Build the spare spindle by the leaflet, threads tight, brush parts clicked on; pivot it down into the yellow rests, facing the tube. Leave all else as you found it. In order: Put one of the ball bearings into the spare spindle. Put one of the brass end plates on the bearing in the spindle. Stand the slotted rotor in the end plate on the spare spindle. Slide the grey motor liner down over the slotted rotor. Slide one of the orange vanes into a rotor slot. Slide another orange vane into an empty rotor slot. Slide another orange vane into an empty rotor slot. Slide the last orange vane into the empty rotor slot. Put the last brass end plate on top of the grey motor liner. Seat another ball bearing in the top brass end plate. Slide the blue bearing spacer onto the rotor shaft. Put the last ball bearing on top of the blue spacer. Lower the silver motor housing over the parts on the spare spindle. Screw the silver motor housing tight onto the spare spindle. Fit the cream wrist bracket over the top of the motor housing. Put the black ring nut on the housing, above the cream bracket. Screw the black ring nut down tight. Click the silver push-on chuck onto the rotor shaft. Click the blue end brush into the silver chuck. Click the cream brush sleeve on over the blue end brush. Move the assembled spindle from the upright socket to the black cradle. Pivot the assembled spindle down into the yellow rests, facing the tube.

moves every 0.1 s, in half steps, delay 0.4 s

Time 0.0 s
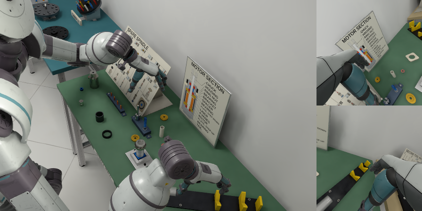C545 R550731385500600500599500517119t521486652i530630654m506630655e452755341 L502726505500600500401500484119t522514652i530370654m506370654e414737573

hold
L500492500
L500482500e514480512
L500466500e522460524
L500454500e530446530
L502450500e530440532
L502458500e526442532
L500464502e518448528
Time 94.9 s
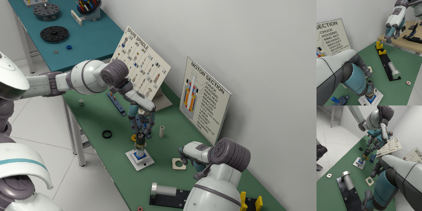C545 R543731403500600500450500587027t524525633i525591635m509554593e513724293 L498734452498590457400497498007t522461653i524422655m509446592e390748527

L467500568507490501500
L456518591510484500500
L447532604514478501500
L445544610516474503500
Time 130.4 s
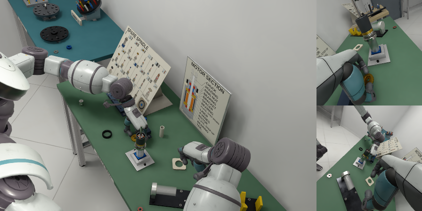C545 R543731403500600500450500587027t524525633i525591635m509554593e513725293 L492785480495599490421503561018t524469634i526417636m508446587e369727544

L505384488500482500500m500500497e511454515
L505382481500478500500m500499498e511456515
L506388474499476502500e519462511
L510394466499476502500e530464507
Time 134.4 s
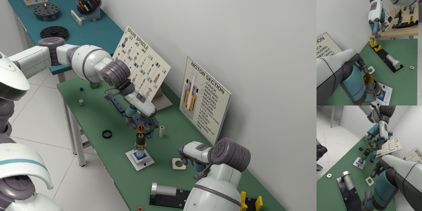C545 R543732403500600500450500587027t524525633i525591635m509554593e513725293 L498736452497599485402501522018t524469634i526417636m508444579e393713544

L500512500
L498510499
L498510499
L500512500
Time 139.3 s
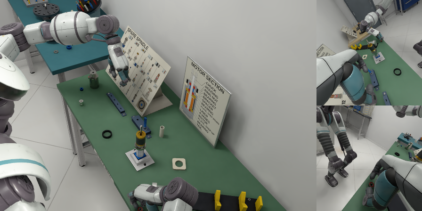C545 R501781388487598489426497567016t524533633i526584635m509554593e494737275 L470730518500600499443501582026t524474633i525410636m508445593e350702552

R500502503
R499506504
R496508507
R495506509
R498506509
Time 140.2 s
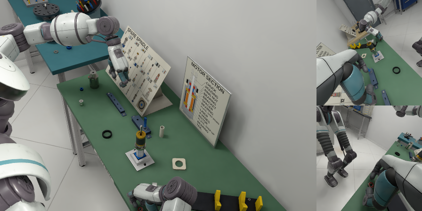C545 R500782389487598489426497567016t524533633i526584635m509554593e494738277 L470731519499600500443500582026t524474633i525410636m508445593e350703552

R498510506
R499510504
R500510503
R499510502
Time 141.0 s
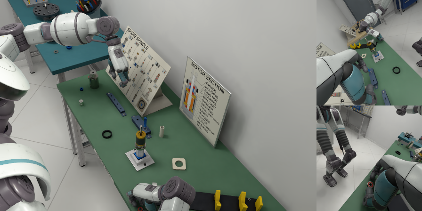C545 R500786392486598489426497567016t524533633i526584635m509554593e494741279 L470731519499600500443500582026t524474633i525410636m508445593e350703552

Rt500500501
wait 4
Ri500499500
R500496500t500503500i501496500
R500492500t500505500i501495500
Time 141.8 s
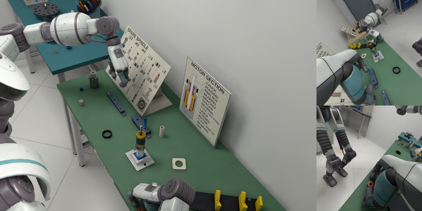C545 R500786392487598489426498567016t524533633i526584635m509554593e494741279 L470731519499600500443500582026t524474633i525410636m508445593e350703552

Ri501495500
Ri500495500
Ri500495500
Rt500501500i500495500
Rt500502500i501495500
Rt499500500i500498500
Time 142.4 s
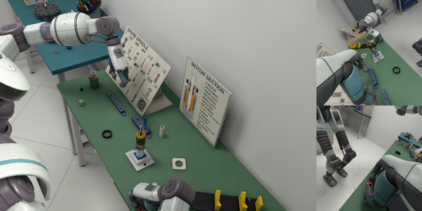C545 R500785392487598489426497567009t524537633i526579635m509554593e494741279 L470731519499600500443500582026t524474633i525410636m508445593e350703552

Rt500501499i500498499m500500499
Rt500503498i500497498m500500496
Rt501505498i501496498
Rt501506498i501494498m500500496
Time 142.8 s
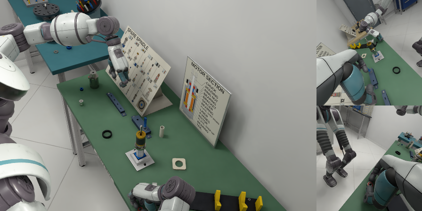C545 R500785392487598489426497567006t524538634i527574636m509554593e494741279 L470731519499600500443500582026t524474633i525410636m508445593e350703552

R500498500m500500496
R500484500m500500496
R499464502m500500496
R499440507500506500500
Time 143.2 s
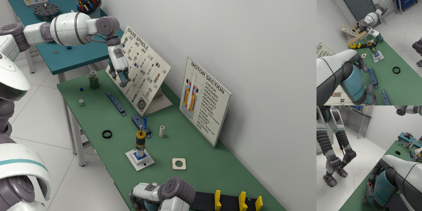C545 R500785392487598489426497567006t524538633i527574636m509554590e494741279 L470731519499600500443500582026t524474633i525410636m508445593e350703552

R501420514500512500500m500500496
R502408525500520500500
R499406536502528501500m500500496
R500404550502536501500
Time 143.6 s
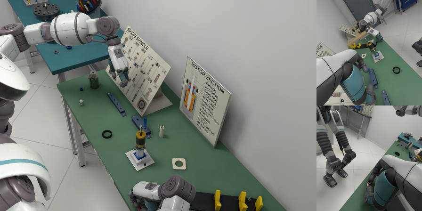C545 R500782392487598489426497567006t524538634i527573636m509554585e495740279 L470731519499600500443500582026t524474633i525410636m508445593e350703552

R499404561500542503500m500501498
R498404574502548501500
R498406584500552500500
R497410594502554501500
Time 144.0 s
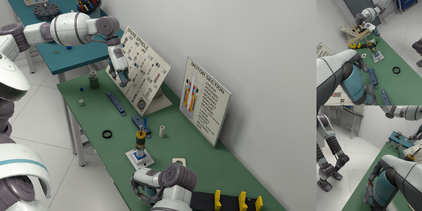C545 R500763397486599491436498577006t524538634i527573636m509554581e499736280 L470731519499600500443500582026t524474633i525410636m508445593e350703552

R495418603502556501500
R495426610503554500500
R496436611501548498500
R495452603501540498500
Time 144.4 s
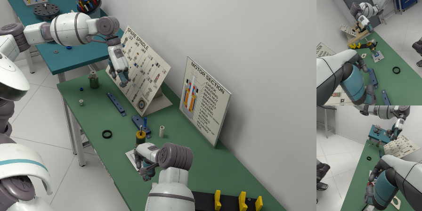C545 R499740415483598496471498596006t524538634i527573636m509555579e509734294 L470731519499600500443500582026t524474633i525410636m508445593e350703552

R496470593501532498500
R497492573503522500500
R498508553503514497500
R499522530
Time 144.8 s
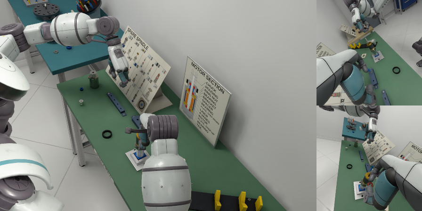C545 R498727435482598502504498600006t524538634i527573636m509555579e517734312 L470731519499600500443500582026t524474633i525410636m508445593e350703552

R498526512501502498500
R499520502
R500506500
hold
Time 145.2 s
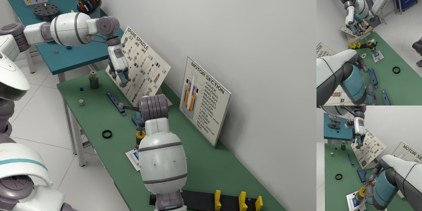C545 R498724451483598506521498598006t524538634i527573636m509555579e520734329 L470731519499600500443500582026t524474633i525410636m508445593e350703552

hold
R500502500
R502506501
R502510501
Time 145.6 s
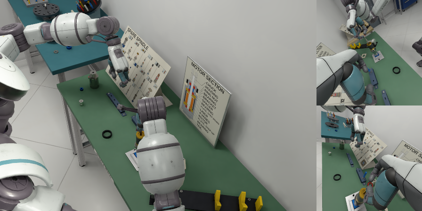C545 R497727453483598506522497597006t524538634i527573636m509555579e519736329 L470731519499600500443500582026t524474633i525410636m508445593e350703552

R502512501498500499500
R502510501
R500508500
R500506500
R500504500
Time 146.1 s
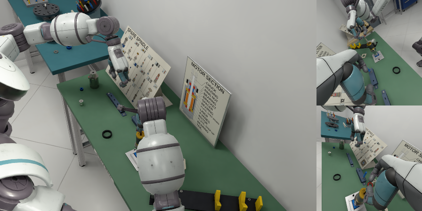C545 R498729453484598506522497597006t524538634i527573636m509555579e519737329 L470731519499600500443500582026t524474633i525410636m508445593e350703552

R500504500
R500504500
R500506500
R500508500
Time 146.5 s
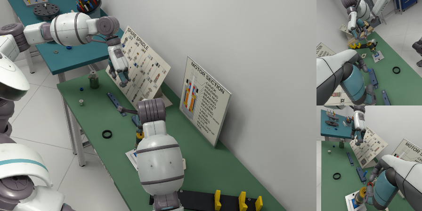C545 R498730453484599506522498597006t524538634i527573636m509555579e519737329 L470731519499600500443500582026t524474633i525410636m508445593e350703552

R500510500
R500510500
R500512500
R500512500
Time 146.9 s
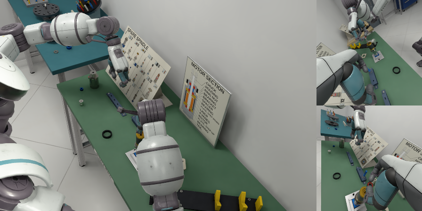C545 R498731453484599506522498597006t524538634i527573636m509555579e518738328 L470731519499600500443500582026t524474633i525410636m508445593e350703552

R500512500
R500512500
R500512500
R500510500
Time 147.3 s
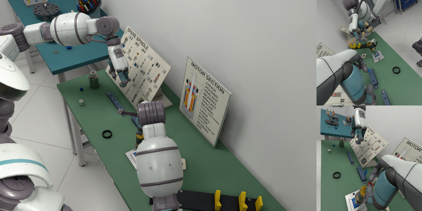C545 R498733453484599506522498597006t524538634i527573636m509555579e518739327 L470731519499600500443500582026t524474633i525410636m508445593e350703552

R500510500
R500512500
R500512500
R500512500
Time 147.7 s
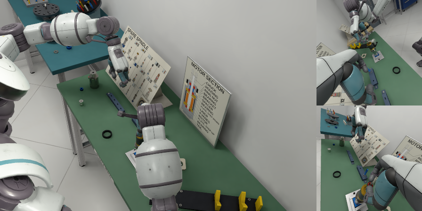C545 R498736453484599506522498597006t524538634i527573636m509555579e517740327 L470731519499600500443500582026t524474633i525410636m508445593e350703552

R500512500
R500512500
R500510500
R500510500
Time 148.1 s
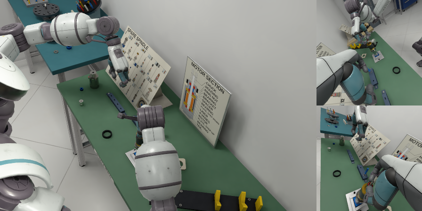C545 R498738453484599506522498597006t524538634i527573636m509555579e516741326 L470731519499600500443500582026t524474633i525410636m508445593e350703552

R500512500
R500512500
R500510500
R500508500
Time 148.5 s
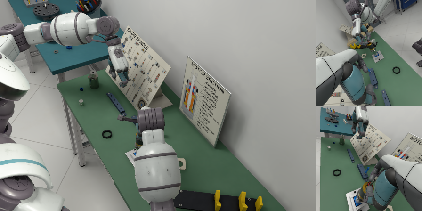C545 R498741453484599506522498597006t524538634i527573636m509555579e515742325 L470731519499600500443500582026t524474633i525410636m508445593e350703552

R500506500
R500506500
R500506500
R500500500
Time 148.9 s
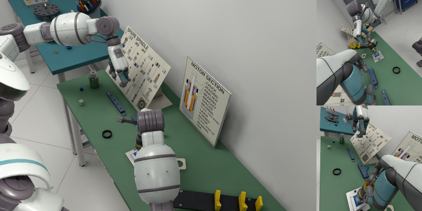C545 R498743453484599506522498597006t524538634i527573636m509555579e514743324 L470731519499600500443500582026t524474633i525410636m508445593e350703552

hold
hold
hold
hold
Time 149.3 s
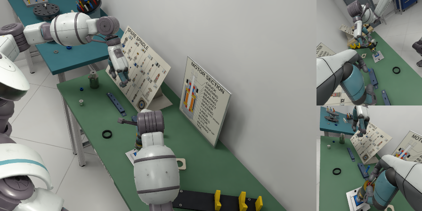C545 R498744453484599506522498597006t524538633i527573636m509555579e514744324 L470731519499600500443500582026t524474633i525410636m508445593e350703552

hold
Rt502504499i501496497 L494488513500498500500t500498500i500502499
Rt500501500i500498499 L484474531500494500500t500495500i501506499
R500498500t500499500i500501500 L469462550498480499500i501505500
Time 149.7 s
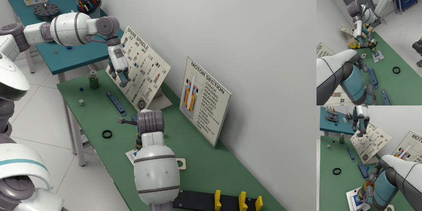C545 R498744453484599506522498597006t524538634i527573636m509555579e514744324 L470731519499600500443500582026t524474633i525410636m508445593e350703552

L455458564496464499500t500496500i501505500
Rt500499500 L439460574494450498500i500504500
R497494500t499497500i499505500m500499504 L431468578493442496500t500498500i500503500
R498480499t500495500i499508500m500500507 L423482577493436496500t500498500
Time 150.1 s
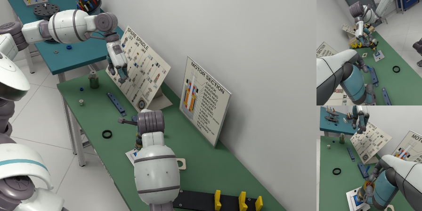C545 R498744453484599506522498597006t525537634i527573636m509555579e514744324 L468728523500600500440500580022t524472633i525413635m508445593e348701552

R500462500t500497499i499507499m500500507 L419492573491432498500t500497500
R500446500t500500499m500500508 L420504566493430496500t500500499i500502499m500500499
R501434498t500502500m500500506 L421514561493430496500t500501500i500501500m500500501
R508440494m500500505 L420524556493432496500t500501500m500500501e392418436
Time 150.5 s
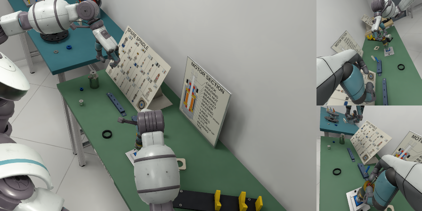C545 R498743453484599506522498597010t524535634i526576636m509555581e514743324 L455720539502600495415504552016t524468633i526418635m508445593e327693549

R514450486498496499500m500500503 L422534550493432496500t500498500i500502500m500500499e406424435
R530460467498488499500 L427546544493430496500t500499500i500499500m500500499e428428440
R545466452500482497500 L433554538493432496500t500498500i500499500m500501500e441434446
R559476435499476494500i500499500 L440560528494436498500m500500501e461452460
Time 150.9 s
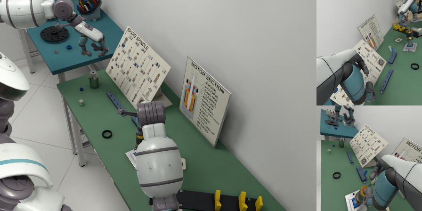C545 R498731453484599506522497597013t524534633i526582635m509555591e518739327 L438722553507599491400507502014t524467633i526419635m509446593e300676539

R567484426499470492500 L448566519494440498500e472476471
R573490421499464492500 L457572514496444499500e486496486
R575496419499460492500 L464578509496446499500e491512495
R579504414499458492500 L473588501496444499500
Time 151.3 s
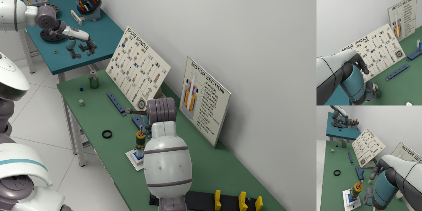C545 R505723445486599505513497599013t524535633i526582635m509555593e520733323 L423732562515598490412508453013t524466633i526418635m509446593e284661527

R581512409499456492500 L481596495494442501500
R580518410499458492500 L492602488496444499500
R575524419498464493500 L501604480496450499500
R562530432498472493500 L509598476497460500500
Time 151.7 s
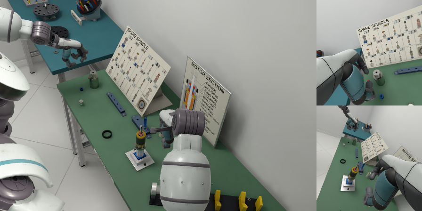C545 R523721425493600502481497598012t524535633i526581635m509555593e518726305 L413749565521598493443506418013t524465633i526418635m509446593e280660523

R548536449497480495500 L512584476499476502500
R532536464497486497500 L512566479500490503500
R517532480 L511548483
R506524489498498499500 L506530489
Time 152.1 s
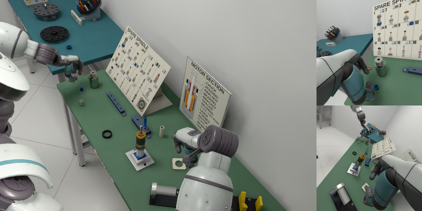C545 R537724409498600502458498591012t524535633i526581635m509555593e516724298 L413768562524597496473503404013t524465633i526418635m509446593e285667528

L504512495
hold
hold
hold
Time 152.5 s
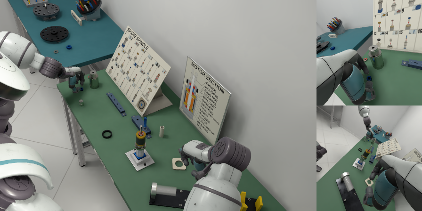C545 R543731403499600501450499587012t524535633i526581635m509555593e514725294 L415780559524597497481502402013t524465633i526418635m509446593e293675534

L500500503
L501502506
L501506508
L502506510
L502506510
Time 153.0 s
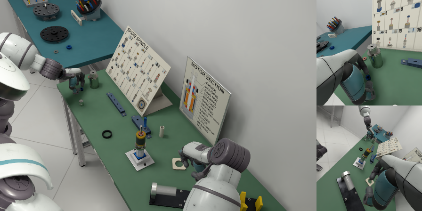C545 R543732403500600501450499587012t524535633i526581635m509555593e513725293 L415781558524597498481502402013t524465633i526418635m509446593e294676535

L502506510501502498500
L501506508
L501508508
L499510507498500499500
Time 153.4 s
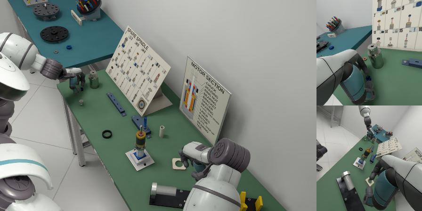C545 R543732403500600501450499587012t524535633i526581635m509555593e513725293 L415782560523597498481502402013t524465633i526418635m509446593e294677535

L501510506
L499510504500500500500
L500510503
L500510500
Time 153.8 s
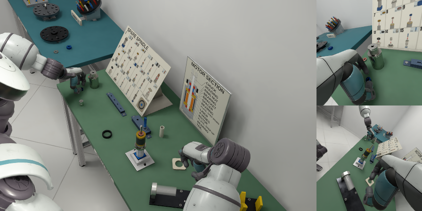C545 R543732403500600501450499587012t524535633i526581635m509555593e513725293 L416783562524597498480503402013t524465633i526418635m509446593e294677536

L500508500
hold
L500504500
L500504500
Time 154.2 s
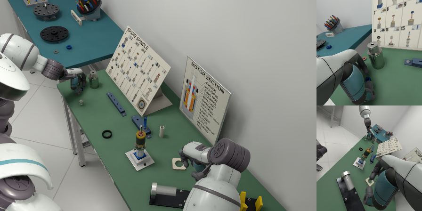C545 R543732403500600501450499587012t524535633i526581635m509555593e513725293 L416785563524597497480502402013t524465633i526418635m509446593e295678536

L500506500
hold
L500500500
hold
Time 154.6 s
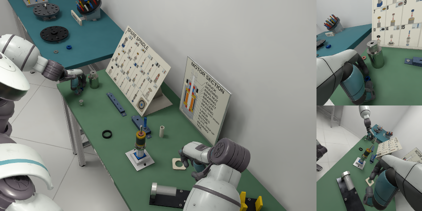C545 R543732403500600501450499587012t524535633i526581635m509555593e513725293 L416787563524597497480502402013t524465633i526418635m509446593e296678536

Lt500501501
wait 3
L500494500t499500500i500501500
L500488500t500496500i501504500
L500488500i501505500
Lt500496500i500505500
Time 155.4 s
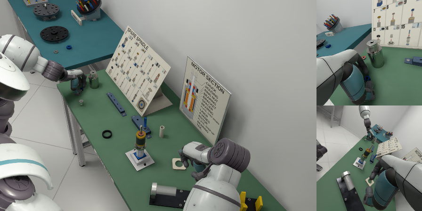C545 R543732403500600501450499587012t524535633i526581635m509555593e513725293 L416787563524597497480502402012t524465633i526418635m509446593e296679536

Li500505500
Li500505500
Lt500499500i501505500
Lt500497500i501505500
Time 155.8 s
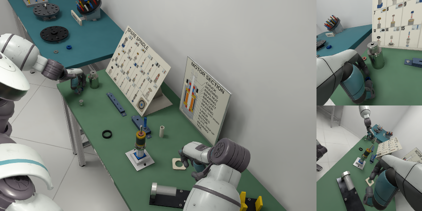C545 R543732402500600501450499587012t524535633i526581635m509555593e513725293 L416785563524597497480503402007t524462633i527422635m509446593e295678536

Lt500496500i501505500
Lt500499499i500501499
Lt500497498i500503498m500500497
Lt501496497i501504496m500501496
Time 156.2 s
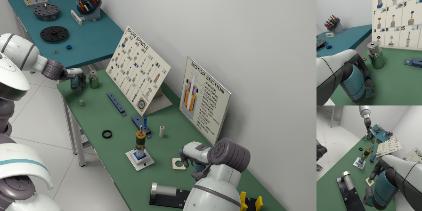C545 R543732403500600501450499587012t524535633i526581635m509555593e513725293 L416785563524597497480503402003t524460633i527428635m509446593e295678536

L502498501i501504498
L499484504t501494498i501505498m500500496
L495466506m500500496
L492444509500502500500m500500496
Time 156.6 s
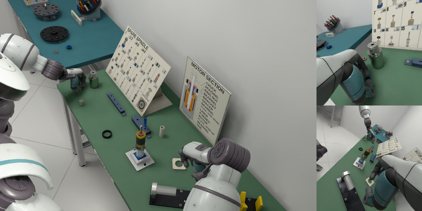C545 R543732403500600501450499587012t524535633i526581635m509555593e513725293 L416785563524597497480503402002t524460633i527428636m509446592e295678536

L492426509500504500500i501506497m500500496
L496416507500510500500
L504416498500514500500m500500496
L516418484500518500500
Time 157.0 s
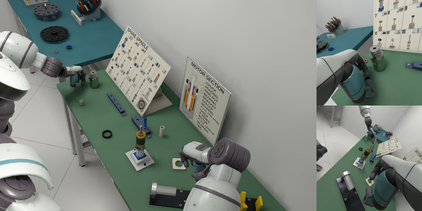C545 R543732403500600501450499587012t524535633i526581635m509555593e513725293 L415780564524597497480503402002t525460633i527428636m509446586e294676535

L524418471498520499500m500500497
L536422457498524499500e488494490
L545426446500528500500m500499498
L555430431500532500500
